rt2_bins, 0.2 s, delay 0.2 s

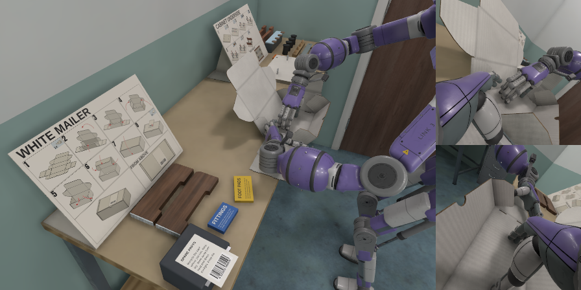R 464 -11 817, 1 1 -100, 12 99 1, 90, tips 15 -4 125, 21 101 126, 4 101 125, -12 101 122. L 435 113 843, -52 -79 -34, -84 55 0, 96, tips 15 36 106, 21 -130 107, 4 -130 108, -13 -130 105. Base. Camera 317 951 1455, 34 -69 -63, -90 -44 -1

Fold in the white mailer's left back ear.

0 128 128 128 128 128 128 18 128 128 128 128 128 128 128 128 128 128 128 128 135 140 126 128 129 145 0 128 128 128 128 128 128 128 128 128 128 128 128 128 128 128
